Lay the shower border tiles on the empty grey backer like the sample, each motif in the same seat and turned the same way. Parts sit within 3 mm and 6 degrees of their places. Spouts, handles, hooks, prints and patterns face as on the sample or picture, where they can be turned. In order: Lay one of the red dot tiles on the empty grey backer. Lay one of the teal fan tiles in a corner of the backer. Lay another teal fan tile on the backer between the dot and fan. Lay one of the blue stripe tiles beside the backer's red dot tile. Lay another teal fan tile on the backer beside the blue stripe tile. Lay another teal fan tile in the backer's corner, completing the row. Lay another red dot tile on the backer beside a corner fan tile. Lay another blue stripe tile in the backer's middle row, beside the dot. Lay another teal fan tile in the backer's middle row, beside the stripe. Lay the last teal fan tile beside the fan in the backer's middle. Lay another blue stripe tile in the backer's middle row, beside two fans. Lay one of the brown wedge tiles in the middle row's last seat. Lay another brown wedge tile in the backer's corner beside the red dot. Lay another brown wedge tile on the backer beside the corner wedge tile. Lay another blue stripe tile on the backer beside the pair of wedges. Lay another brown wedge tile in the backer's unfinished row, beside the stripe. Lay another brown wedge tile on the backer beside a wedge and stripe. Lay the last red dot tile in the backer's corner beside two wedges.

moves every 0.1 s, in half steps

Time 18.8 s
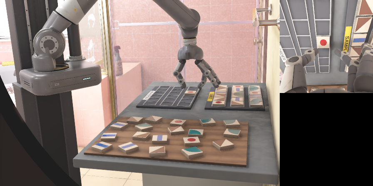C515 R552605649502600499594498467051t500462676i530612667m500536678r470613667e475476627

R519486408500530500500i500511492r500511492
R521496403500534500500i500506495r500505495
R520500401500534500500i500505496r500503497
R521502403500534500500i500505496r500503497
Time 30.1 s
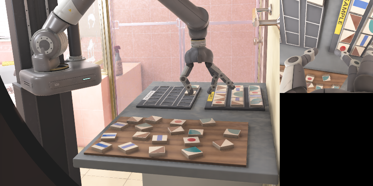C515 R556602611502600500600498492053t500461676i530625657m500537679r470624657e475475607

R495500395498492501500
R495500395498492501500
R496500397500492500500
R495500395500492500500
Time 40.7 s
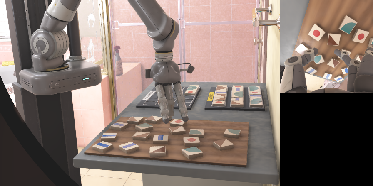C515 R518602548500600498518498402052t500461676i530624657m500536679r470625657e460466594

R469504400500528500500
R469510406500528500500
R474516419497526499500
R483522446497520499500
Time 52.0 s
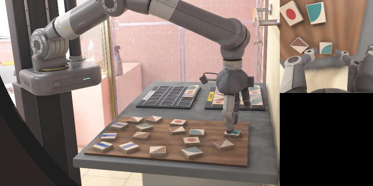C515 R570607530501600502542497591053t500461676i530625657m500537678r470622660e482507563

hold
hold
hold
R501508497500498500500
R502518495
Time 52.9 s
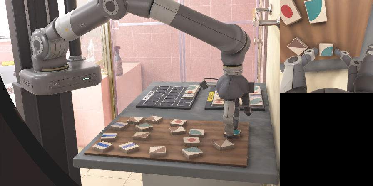C515 R570612529501600502540498592053t500461676i530625657m500537678r470622660e483509562

R500508500500500500500
hold
hold
Rt500505500m500495500r500503497
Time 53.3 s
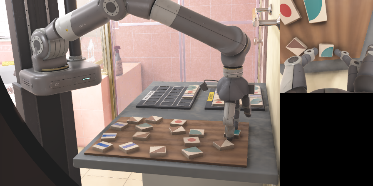C515 R570613529501600502540498592053t500461676i530625657m500537678r470622660e483510562

Rm500494500
Rt500505500
Rt500506500m500495500
Rt500502499i500499501m500496499r500503497
R500502500t500504499i500495504m500493498r500499500
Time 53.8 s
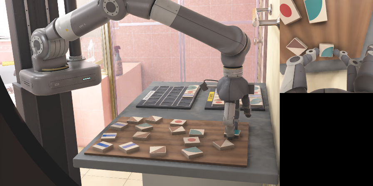C515 R570613529501600502540498592043t500465676i530624657m500532679r470621661e483510562

R500500500i500493506r500497502
R500486500t500505499i500493506m500493498r500497503
R498472505i500492506r500499501
R492468529500506500500i500493505
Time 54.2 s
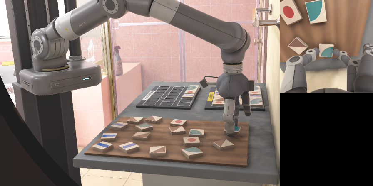C515 R570610530501600502541498591043t500465676i530615665m500531678r470615665e483508563

R484476554500514500500r500499501
R481484574500524500500i500494504
R479488584500530500500
R478490587500534500500i500495503
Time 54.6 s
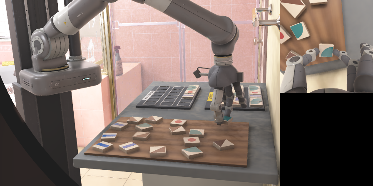C515 R565606547502600501557498582043t500465676i530609669m500531678r470614666e479496569

R478492587501534502500
R478494587501534502500i500497502
R478496587500534500500
R479494588500534500500
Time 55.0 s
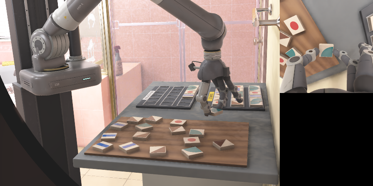C515 R560605566502600501577498564043t500465676i530606671m500531678r470614666e476485579

R479494588503534501500
R478496587503534501500
R478496587500534500500
R476494587500534500500
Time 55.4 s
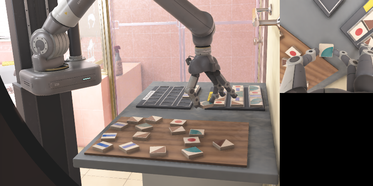C515 R555604586502600500591498541042t500465676i530605671m500531678r470614666e474478590

R476494587501534502500
R478494587501532502500
R478494587501532502500
R479496588500534500500
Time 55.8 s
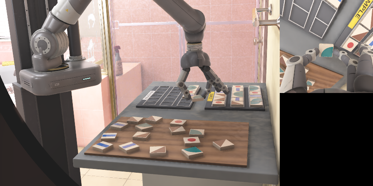C515 R551603602502600500598498520042t500465676i530605671m500531678r470614666e472473601

R479498588500534500500
R476502587501534502500
R479504584500534500500
R482510573500534500500
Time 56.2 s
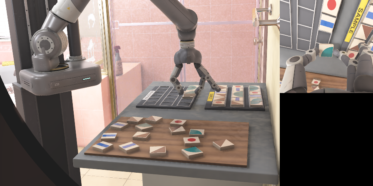C515 R546604623502600499599498490042t500465676i530605671m500531678r470614666e470471612

R484518559500532500500
R491522536502524499500
R495522513502516499500
R498512501
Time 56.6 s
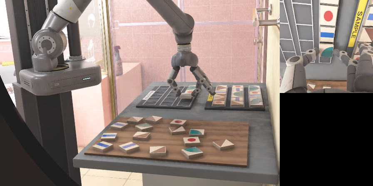C515 R544608630502600499597498474042t500465676i530605671m500531678r470614666e471472617

R500504500500502500500
hold
hold
R499500498
R497504499
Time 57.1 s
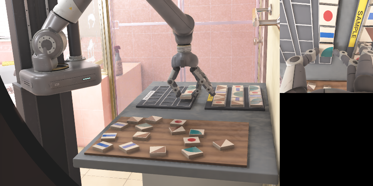C515 R544609630502600499596498473042t500465676i530605671m500531678r470614666e472472617

R498510501500502500500
R500514500
R500512500
R500510500
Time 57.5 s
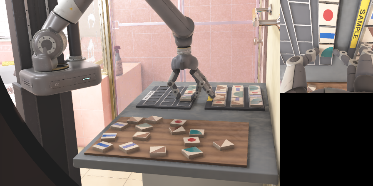C515 R544611630502600499596498472042t500465676i530605671m500531678r470614666e473473618

R500506500
R500504500
hold
hold
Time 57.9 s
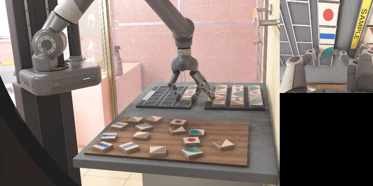C515 R544613630502600499596498472043t500465676i530605671m500532678r470614666e473474618

hold
Rt500503499m500497499
Rt500501500m500499500
Rt500498500m500501500
Rt500497500m500503500
Rt500496500m500504500
Rm500503500
Ri500509494m500502500r500505496
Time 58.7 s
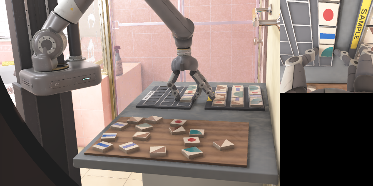C515 R544612630502600499596498472050t500462676i530605671m500535678r470614666e473474618

Ri500514490r500507494
Ri500514490m500501500r500507494
Ri500511491r500506495
Ri500507494r500504496
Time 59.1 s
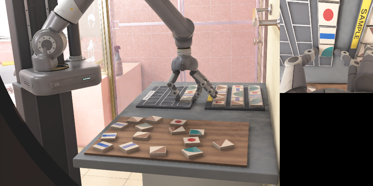C515 R544612630502600499596498472052t500461676i530620661m500536678r470622660e473474618

Rr500503497
hold
R499492498r500505496
R499476498i500501499r500505496
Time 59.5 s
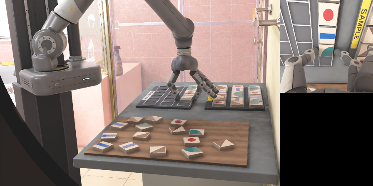C515 R544612630502600499596498472052t500461676i530624658m500536678r470621661e473473618

R498464483500502500500
R497458457500506500500r500501499
R493462427500512500500
R492474406500516500500
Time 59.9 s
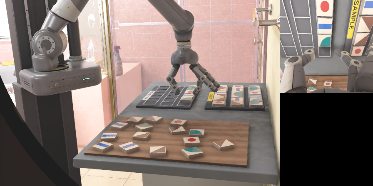C515 R543605624502600499595497469052t500461676i530624657m500536678r470624658e468469614

R490488398501520502500
R492496397501520502500
R492498397500520500500
R491498395500522500500
